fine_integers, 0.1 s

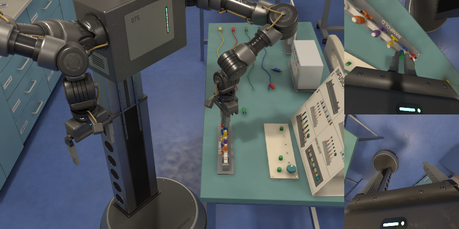R 334 -425 342, 0 0 -100, 0 -100 0, 110. L 345 153 86, 0 0 -100, -93 36 0, 14. Camera 1141 -854 1138, -58 53 -62, 71 70 -6
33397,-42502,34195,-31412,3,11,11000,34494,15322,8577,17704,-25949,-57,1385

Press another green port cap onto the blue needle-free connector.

33391,-42528,34180,-31409,4,3,11000,34507,15309,8666,17699,-25942,-42,2585
